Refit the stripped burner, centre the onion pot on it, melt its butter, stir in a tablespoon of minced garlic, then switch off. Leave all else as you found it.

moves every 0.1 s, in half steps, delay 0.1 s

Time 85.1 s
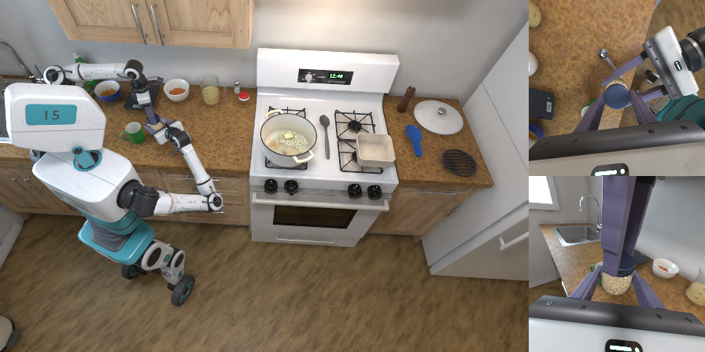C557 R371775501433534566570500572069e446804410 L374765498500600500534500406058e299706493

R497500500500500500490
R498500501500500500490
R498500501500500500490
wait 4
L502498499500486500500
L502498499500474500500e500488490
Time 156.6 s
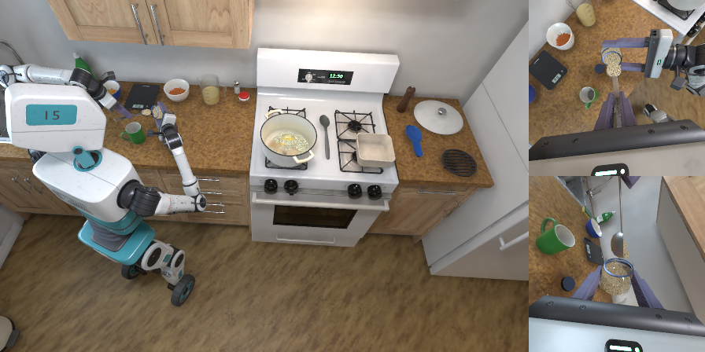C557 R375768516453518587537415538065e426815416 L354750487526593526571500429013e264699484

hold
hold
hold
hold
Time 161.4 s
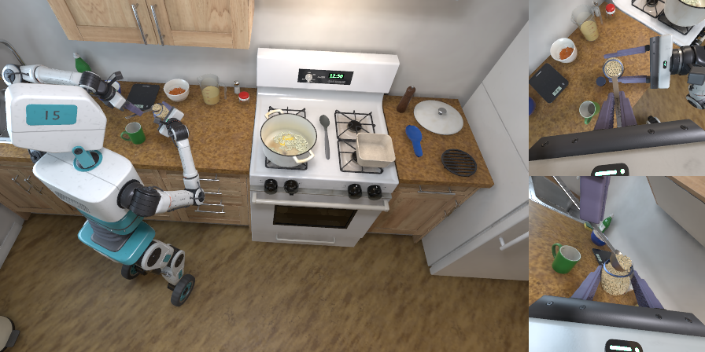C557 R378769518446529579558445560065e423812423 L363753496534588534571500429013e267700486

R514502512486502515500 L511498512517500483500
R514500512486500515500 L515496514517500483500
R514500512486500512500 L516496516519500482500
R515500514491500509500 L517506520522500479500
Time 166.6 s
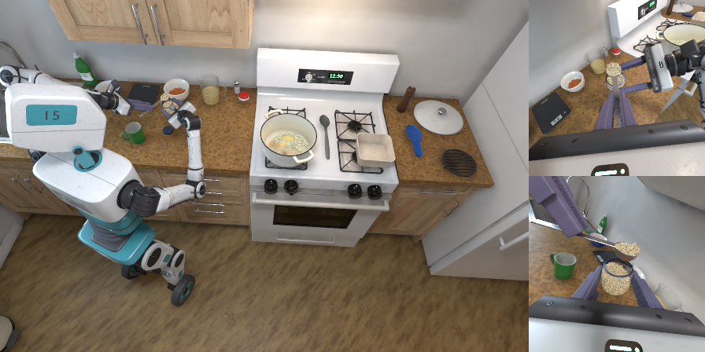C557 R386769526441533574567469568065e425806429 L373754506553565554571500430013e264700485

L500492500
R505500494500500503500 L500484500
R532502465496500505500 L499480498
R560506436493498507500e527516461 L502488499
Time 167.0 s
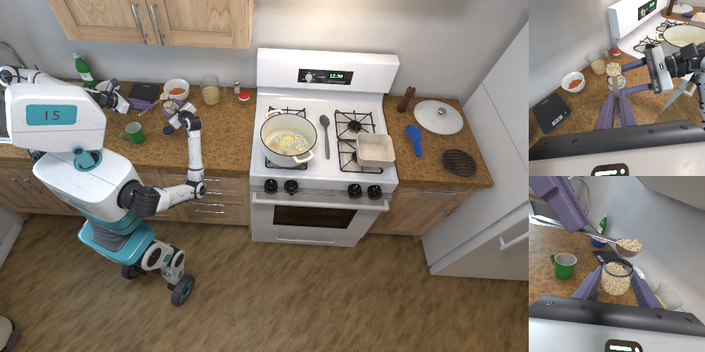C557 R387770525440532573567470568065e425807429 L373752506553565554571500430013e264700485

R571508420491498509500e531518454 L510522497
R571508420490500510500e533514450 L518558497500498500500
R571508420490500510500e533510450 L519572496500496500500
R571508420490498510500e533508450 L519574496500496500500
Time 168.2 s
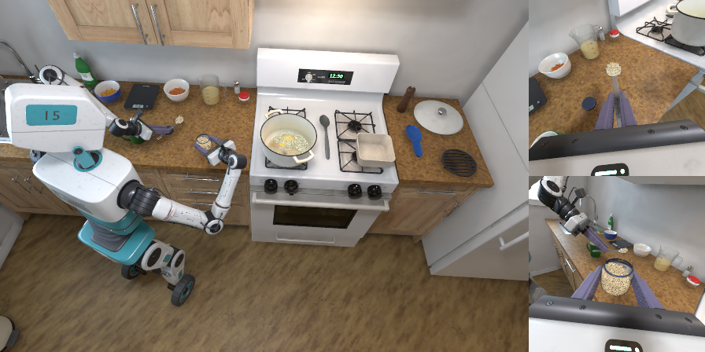C557 R433775473433534566570499571065e448809389 L384792504548566557576500435013e293708495

R500500500 L512570499
L509568499
L506564498e534544513
L503562498e531540510
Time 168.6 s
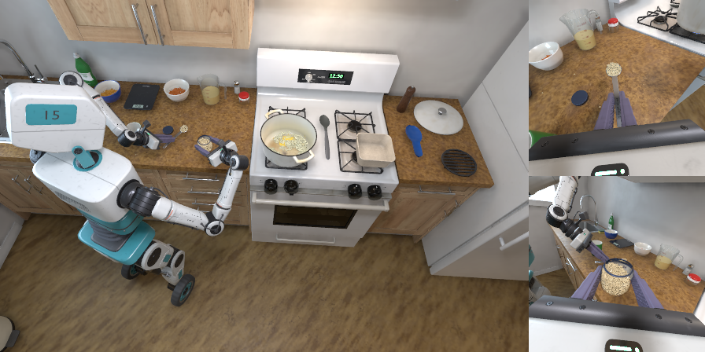C557 R433775473433534566570500571065e450808386 L386806503548566558577500436013e304718499

L502564499e527544510
L500562500e524546510
L500550500
L500534500
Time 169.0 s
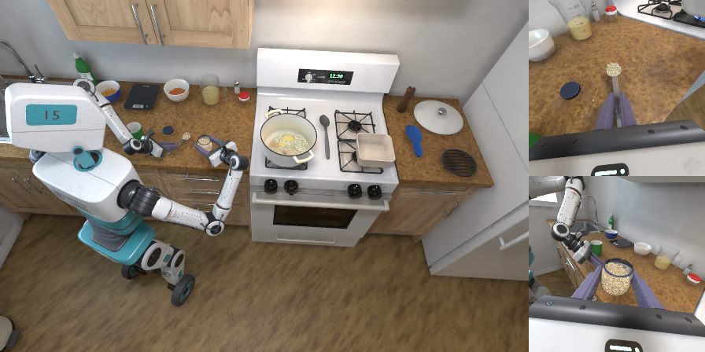C557 R433775473433534566570500571065e450808386 L387820503548566558577500436013e310728502

L499520498
L499510498498500501523
hold
hold
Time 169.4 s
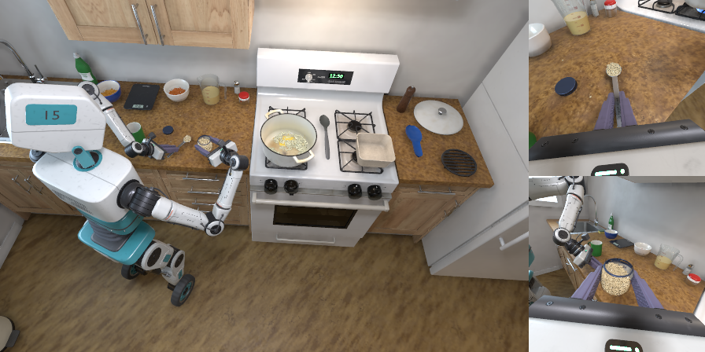C557 R433775473433534566570500571065e450808386 L387826503547567558577500436013e312733502

hold
hold
hold
hold
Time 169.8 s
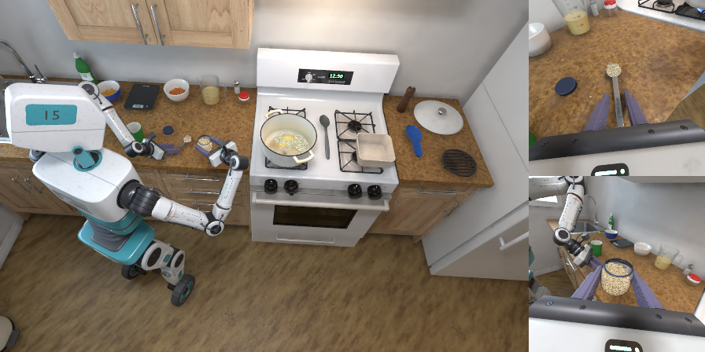C557 R433775473433534566570500571065e450808386 L387826503547567557577500436036e312732502

hold
hold
hold
hold
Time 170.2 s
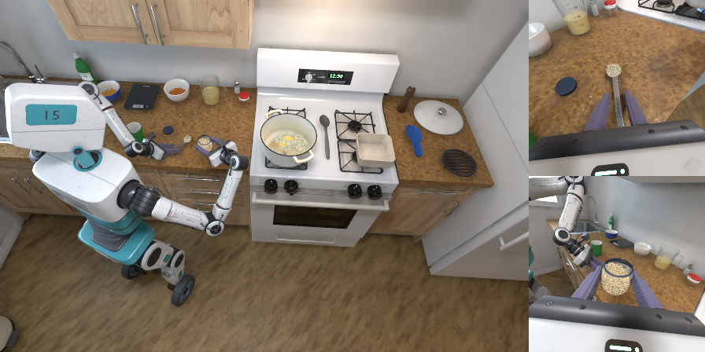C557 R433775473433534566570500571065e450808386 L387826503547567557577500436036e312732502

hold
hold
hold
L499456506e484466494
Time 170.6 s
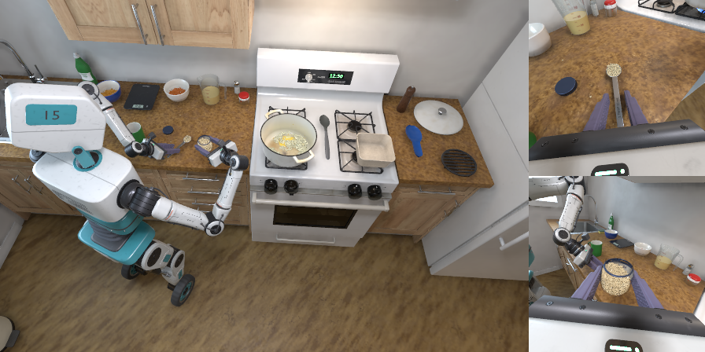C557 R433775473433534566570500571065e450808386 L387826503547567557577500436036e312732502

L495420513498498501510e460430489
L482434533485498513500e439424487
L470468551468500528522
L467486565460500531500
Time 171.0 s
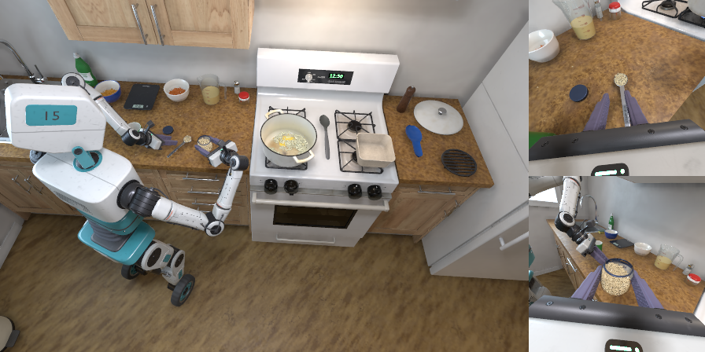C557 R433775472433534566570500571065e450808386 L385814507544571555578501437036e304721501

L465494569460498531533
L460496572460498533500
L459496573455498534540
L460498565457500533538
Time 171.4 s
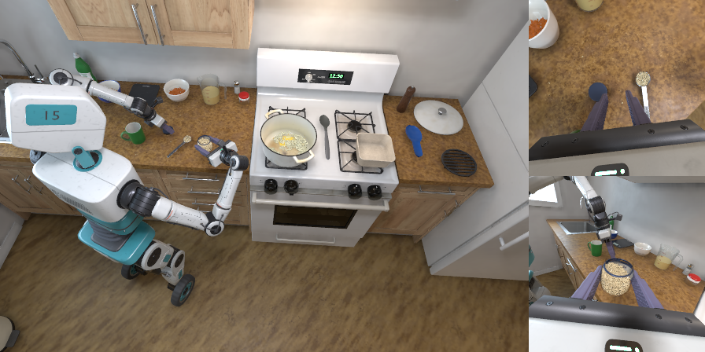C557 R433775473433534566570500571065e450808386 L376811525520594527579501438053e294717500

L466498556464502528500
L473496549470500524500
L485496528483500514500
L494498509
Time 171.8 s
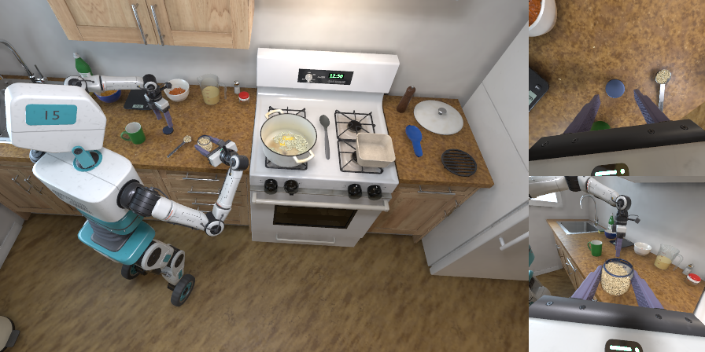C557 R433775473433534566570500571065e450808386 L369811536501600500579500438080e302728504

hold
hold
hold
hold
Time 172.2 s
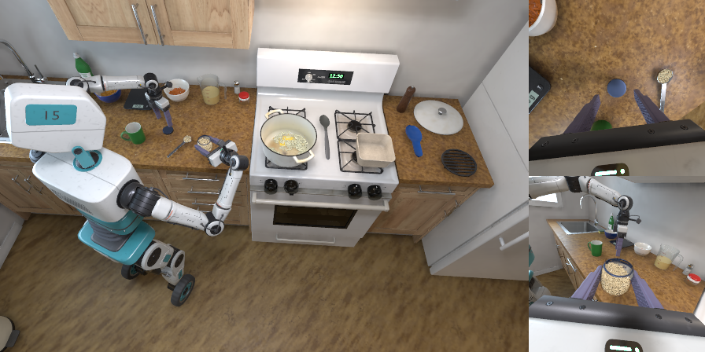C557 R433775473433534566570500571065e450808386 L369811537500600500578500438080e303729504

hold
hold
hold
hold
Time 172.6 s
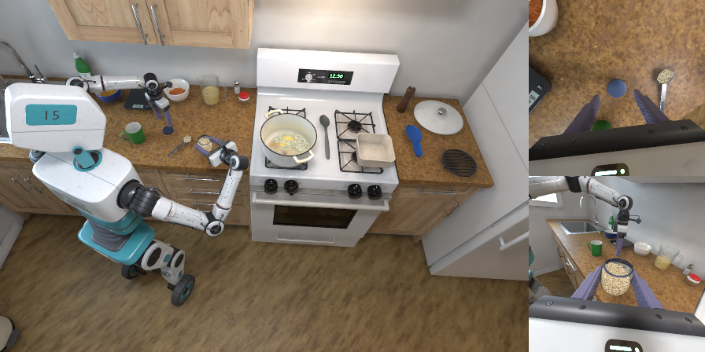C557 R433775473433534566570500571065e450808386 L369811537500600500579500438080e303729504

hold
hold
hold
hold
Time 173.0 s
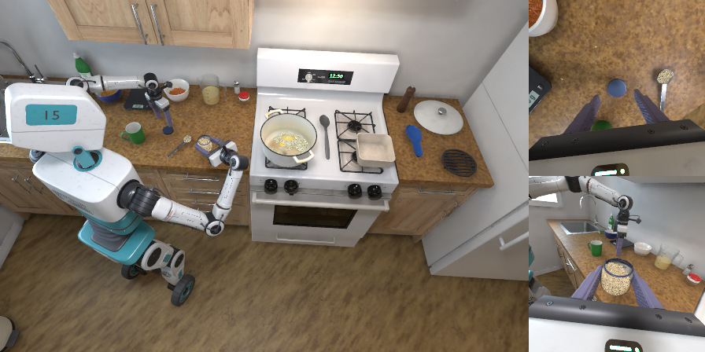C557 R433775473433534566570500571065e450808386 L369811537500600500579500438080e303729504

hold
hold
hold
hold
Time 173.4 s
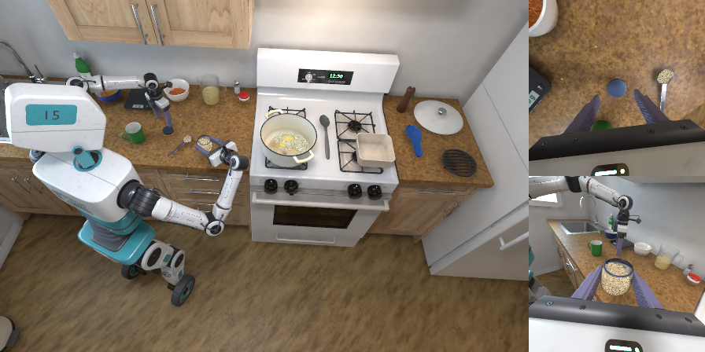C557 R433775473433534566570500571065e450808386 L369811537500600500579500438080e303729504

hold
hold
hold
hold
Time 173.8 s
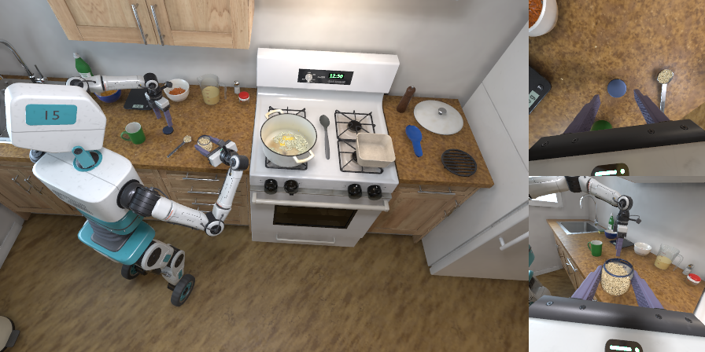C557 R433775473433534566570500571065e450808386 L369811537500600500579500438080e303729504

hold
hold
hold
hold
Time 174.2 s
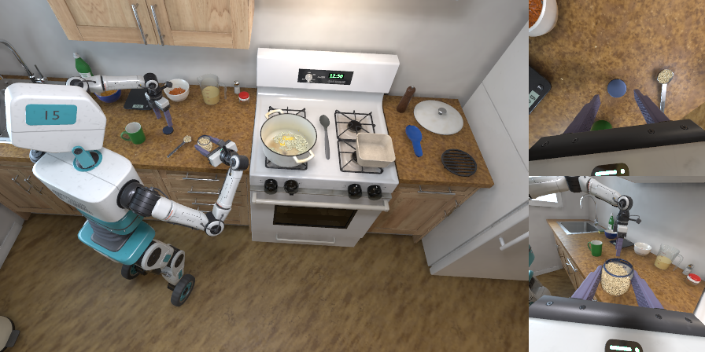C557 R433775473433534566570500571065e450808386 L369811537500600500579500438080e303729504

hold
hold
hold
hold
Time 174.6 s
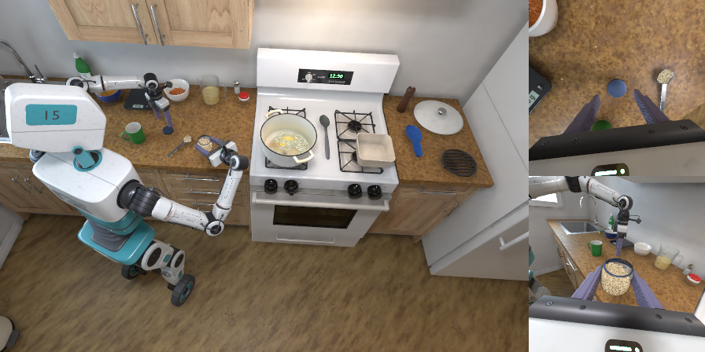C557 R433775473433534566570500571065e450808386 L369811537500600500579500438080e303729504

hold
hold
hold
hold
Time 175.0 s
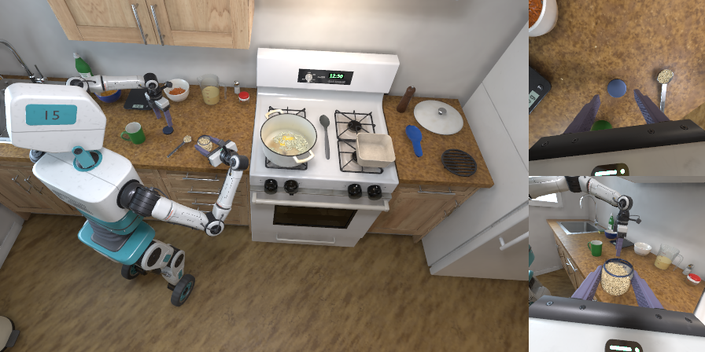C557 R433775473433534566570500571065e450808386 L369811537500600500579500438080e303729504

hold
hold
L500506500499500498495
L500536500
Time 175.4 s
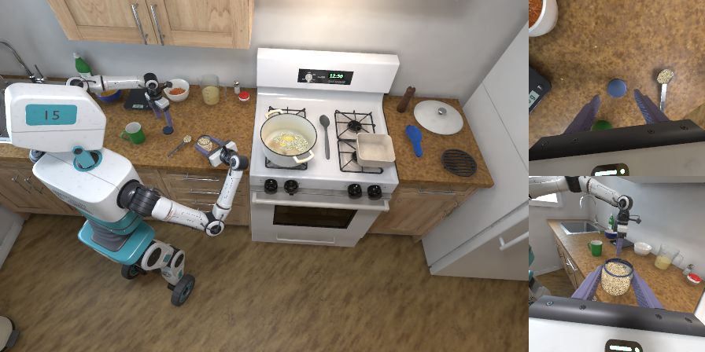C557 R433775473433534566570500571065e450808386 L369811537500600500579500438080e303729504

L500564500500500500494
L500564500
L501548502
L500534500
